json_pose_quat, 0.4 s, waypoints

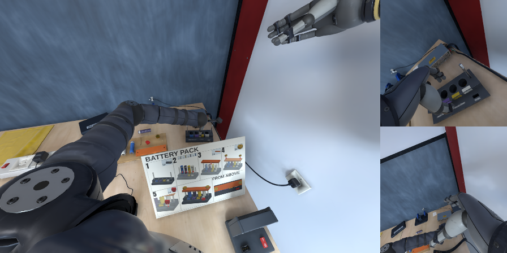R 561 37 610, -16 80 -57, 98 20 0, 96, tips 15 -12 123, 21 106 124, 4 106 125, -13 107 122, -28 104 102. L 651 259 57, -1 0 -100, -86 -51 0, 66, tips 15 -6 124, 24 -87 125, 6 -88 125, -9 -40 66, -21 -39 60. Base. Head 29 46. Camera 121 39 681, 61 33 -72, 48 -88 0
{"right": {"position": [0.561, 0.037, 0.610], "rotation": [0.358, -0.560, -0.687, -0.292], "gripper": 0.096, "thumb": [0.015, -0.012, 0.123], "index": [0.021, 0.106, 0.124], "middle": [0.004, 0.106, 0.125], "ring": [-0.013, 0.107, 0.122], "little": [-0.028, 0.104, 0.102]}, "left": {"position": [0.651, 0.259, 0.057], "rotation": [0.000, 0.868, -0.497, -0.004], "gripper": 0.066, "thumb": [0.015, -0.006, 0.124], "index": [0.024, -0.087, 0.125], "middle": [0.006, -0.088, 0.125], "ring": [-0.009, -0.040, 0.066], "little": [-0.021, -0.039, 0.060]}, "base": [0.000, 0.000, 0.000], "head": [0.498, 0.798]}

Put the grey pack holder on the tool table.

{"right": {"position": [0.561, 0.038, 0.610]}, "left": {"position": [0.651, 0.258, 0.032], "rotation": [-0.003, 0.867, -0.497, -0.001], "index": [0.023, -0.087, 0.125]}, "base": [0.000, 0.000, -0.001]}
